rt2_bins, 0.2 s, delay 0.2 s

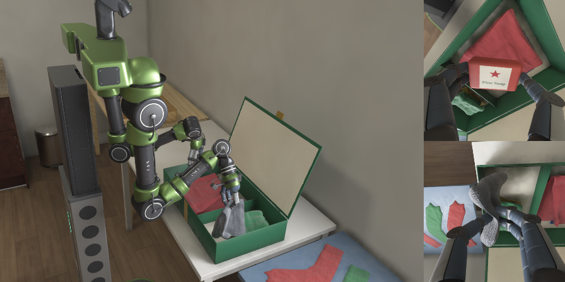R 410 -266 257, 6 -1 -100, -5 100 -1, 2, tips 0 -10 144, 12 10 146, -12 9 146. L 445 124 233, 0 0 -100, 73 68 0, 83, tips 0 51 146, 12 -49 147, -12 -49 146. Base. Camera -251 -1275 1185, 43 77 -47, 89 -46 5

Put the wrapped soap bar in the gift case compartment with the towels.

0 127 125 118 128 130 126 255 128 128 128 128 128 128 128 128 128 128 128 128 128 128 128 118 128 128 128 128 128 128 128 128 128 128 128 128
